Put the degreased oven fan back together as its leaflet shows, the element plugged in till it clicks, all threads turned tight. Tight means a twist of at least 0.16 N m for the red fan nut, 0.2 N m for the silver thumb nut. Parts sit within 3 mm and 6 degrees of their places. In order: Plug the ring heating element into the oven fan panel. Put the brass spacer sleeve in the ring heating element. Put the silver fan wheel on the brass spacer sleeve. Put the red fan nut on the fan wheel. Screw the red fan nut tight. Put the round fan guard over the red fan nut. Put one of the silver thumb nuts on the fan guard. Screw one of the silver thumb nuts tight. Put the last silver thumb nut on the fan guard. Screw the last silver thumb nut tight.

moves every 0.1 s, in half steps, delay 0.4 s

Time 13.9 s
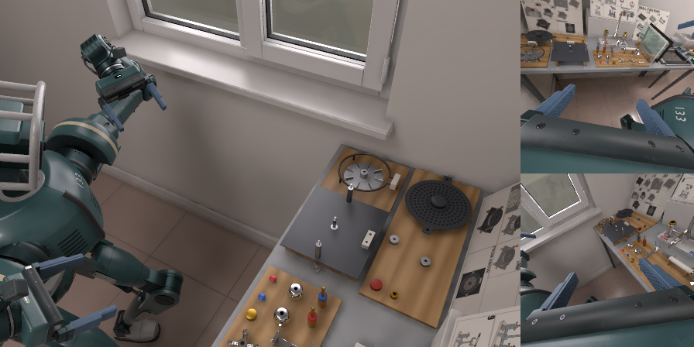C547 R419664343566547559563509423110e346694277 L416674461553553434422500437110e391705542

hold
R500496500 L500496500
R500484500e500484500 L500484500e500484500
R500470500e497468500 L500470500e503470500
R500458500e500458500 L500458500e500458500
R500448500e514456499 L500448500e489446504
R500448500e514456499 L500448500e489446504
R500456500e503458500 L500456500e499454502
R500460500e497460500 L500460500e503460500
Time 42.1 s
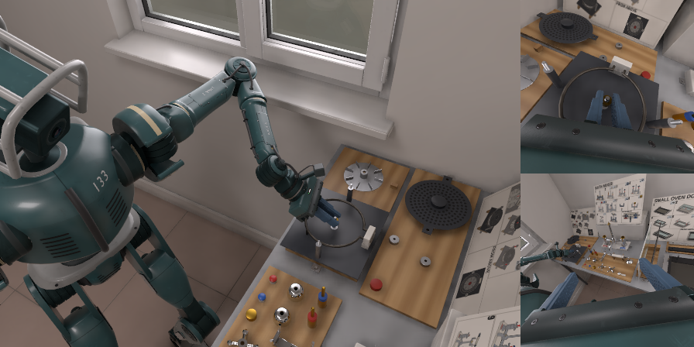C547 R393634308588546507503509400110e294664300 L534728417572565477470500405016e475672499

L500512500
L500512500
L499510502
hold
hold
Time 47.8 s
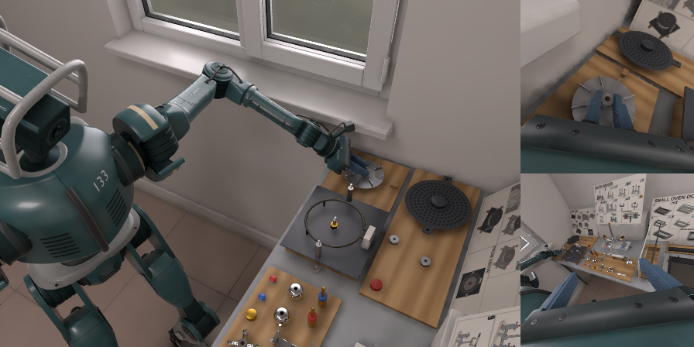C547 R393634308588547507503509400110e294664300 L563737468578561489486500401020e458680508

L475418452500502500500
L467442437
L459468422500502500500e517500493
L454486413e523502491
L452494411e534500485
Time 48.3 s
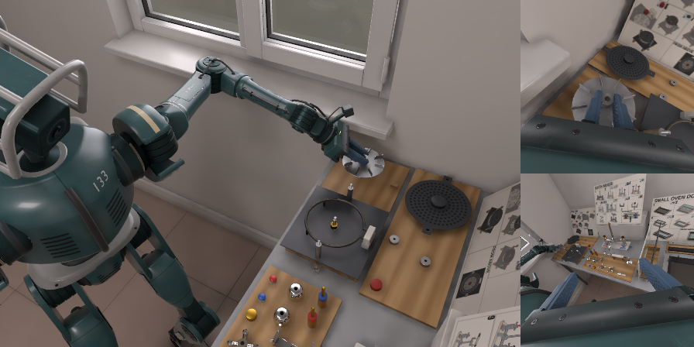C547 R393634308588546507503509400110e294664300 L559717461578562488485500401020e455677510

L452500411e541496483
L452498411498500499500e549492477
L451500410e557488470
L453502414e565488458
L464514429
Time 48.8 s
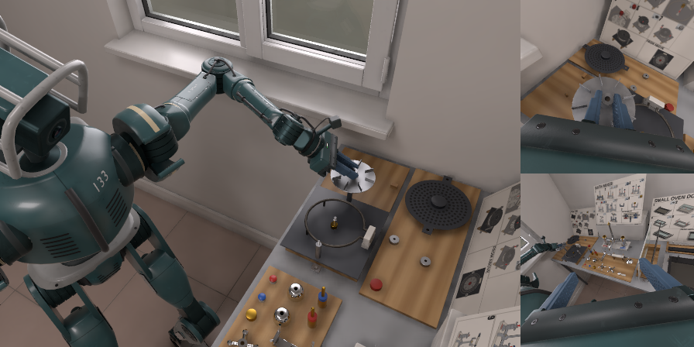C547 R393634308588547507503509400110e294664300 L547711440578562488484501401020e459676508

L474528451
L485536474
L494530492
L500518500
hold
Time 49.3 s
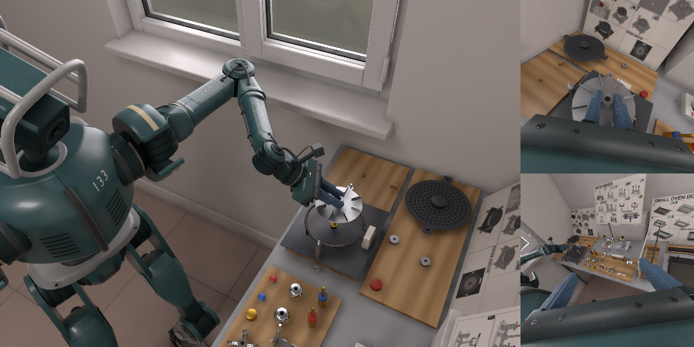C547 R393634308588547507503509400110e294664300 L536713419578561488484500401020e474673499

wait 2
L499502502
L499506502
L497510500
L500510500502502501500
L500510500
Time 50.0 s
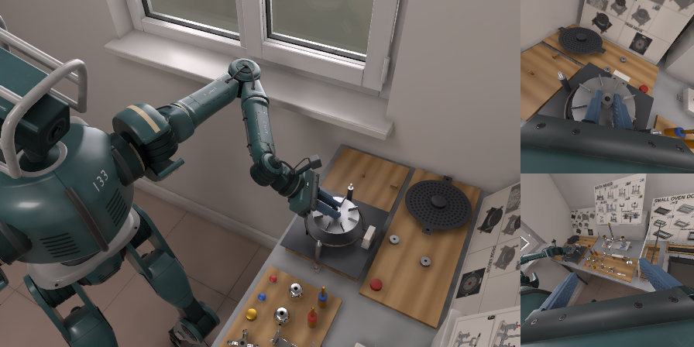C547 R393634308588547507503509400110e294664300 L535718417578562487484500401020e478672497

L500510500500500500500
L500510500
L500510500
L500508500
L500506500
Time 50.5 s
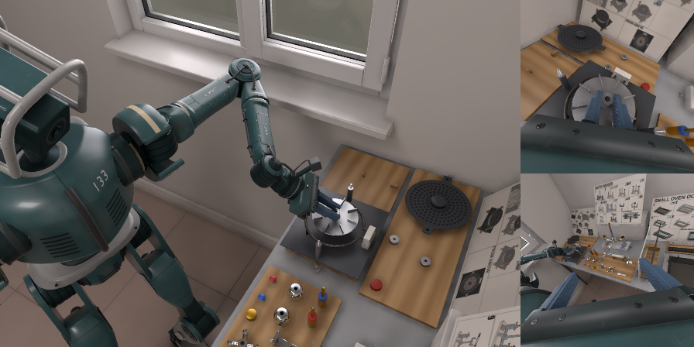C547 R393634308588547507503509400110e294664300 L534721417577562487483501401020e478672497

L500504500
L500504500
L500504500
L500504500
L498504499
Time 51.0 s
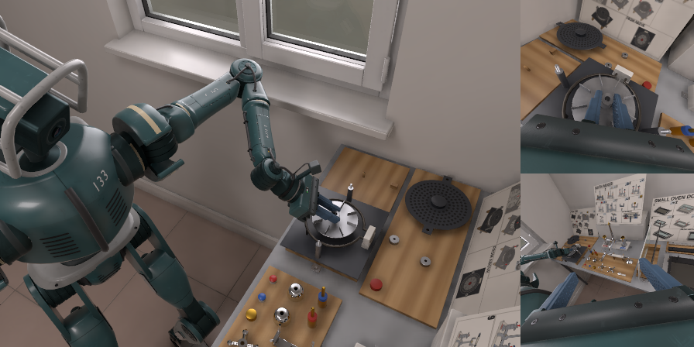C547 R393634308588547507503509400110e294664300 L534723417577562487483501401020e479672496

L498508499
L500510500
L499510502
L499510502
L500510500
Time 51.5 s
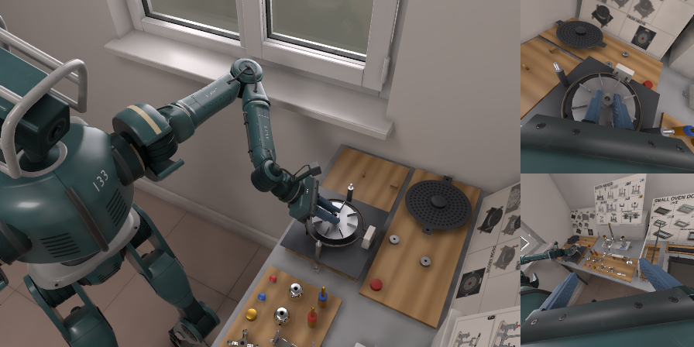C547 R393634308588547507503509400110e294664300 L534724417577562487483501401020e479671496

L498510499
L498510499
L499508502
L499504502
hold
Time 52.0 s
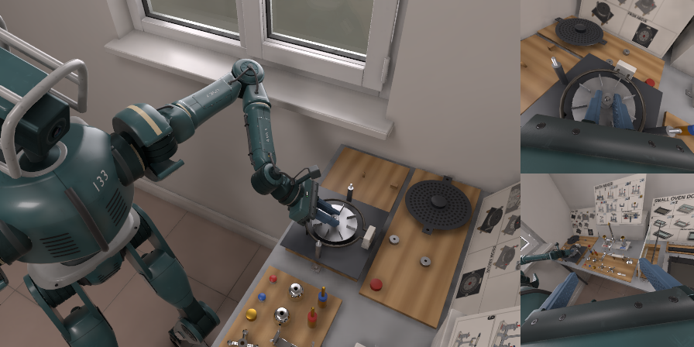C547 R393634308588547507503509400110e294664300 L534727417578562487483501401020e480671495

hold
L500500500500500500500
hold
hold
hold
L500500500500500500519
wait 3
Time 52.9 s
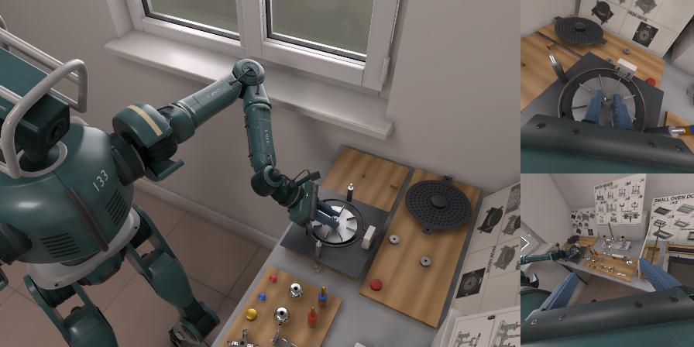C547 R393634308588547507503509400110e294664300 L534728417578561487483501401020e480671495

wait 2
L500496500
L499482502502500501500
L498468499502498504511
L496462489501496508500
L493464478500496516500
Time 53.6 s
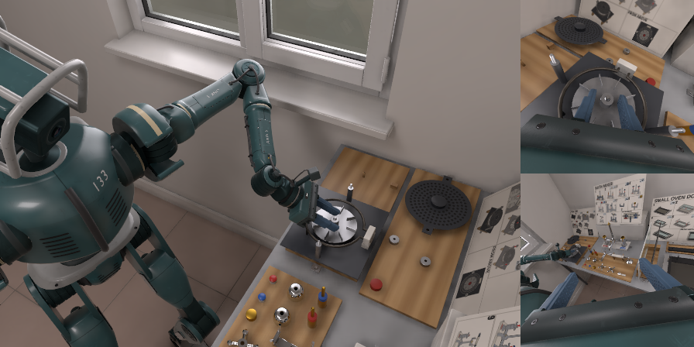C547 R393634308588546507503509400110e294664300 L534728417578561487483501401039e480671495

L488478465501494527500
L484490460501492533500
L483496456501490535500
L480498456501490535500
L480496456501492535500
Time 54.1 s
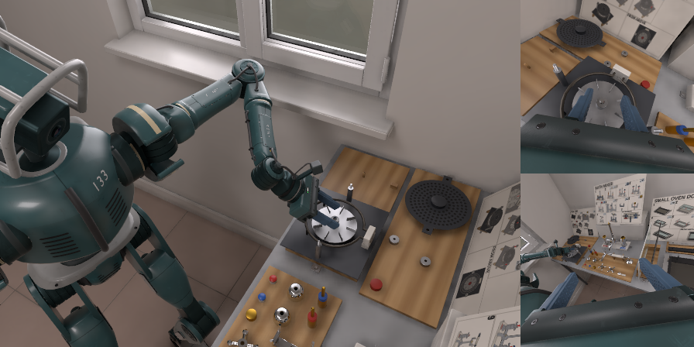C547 R393634308588546507503509400110e294664300 L533721415574566489485500401050e481671494

L480496456501492535500
L478494455501490535500
L478494455501490535500
L480494453501492535500e526478446
L478494455501492535500e523476443
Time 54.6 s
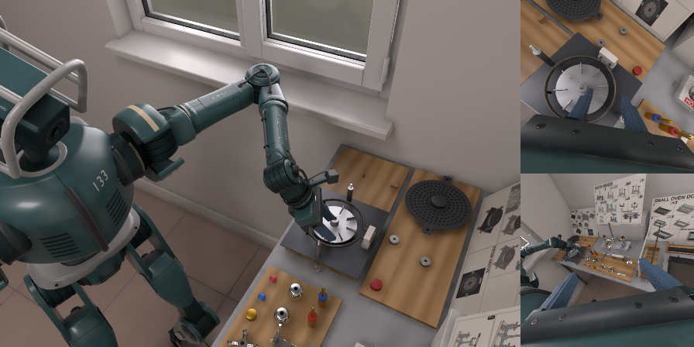C547 R393634308588546507503509400110e294664300 L529719404550586495493498400050e492666481

L478494455501490535500
L481494457501490533500
L483494464501494530500
L487494475500496521500
L493498486
